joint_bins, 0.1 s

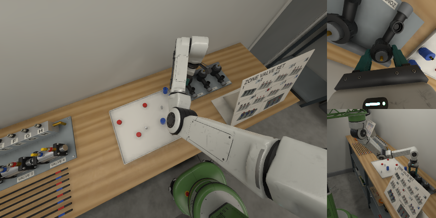R joints -22 35 55 84 -29 -104 -72, 798 -166 69, 0 0 -100, -61 79 0, 58. Torso joints 594. Base. Head -28 68. Camera 492 168 630, 33 -18 -93, -47 -88 0

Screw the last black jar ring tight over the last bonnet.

124 133 138 128 122 132 165 130 128 128 128 128 128 128
